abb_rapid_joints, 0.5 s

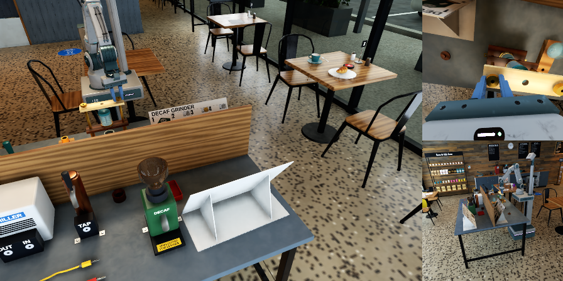R joints -19 13 -13 123 4 45 171, 447 54 314, 0 0 -100, 23 -97 0, 27. Torso joints 607. Base. Camera 1790 10 949, -75 31 -58, 38 92 -1
MoveAbsJ [-19.5,12.7,-12.8,123.2,4.0,44.5,170.8], vmax, fine, tool0;
g_MoveTo 27.4;
Set_torso [607.2];
Set_base [0.0,0.0,0.0];

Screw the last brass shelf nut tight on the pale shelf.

MoveAbsJ [-19.2,12.5,-12.7,123.2,3.9,44.6,169.8], vmax, fine, tool0;
g_MoveTo 38.4;
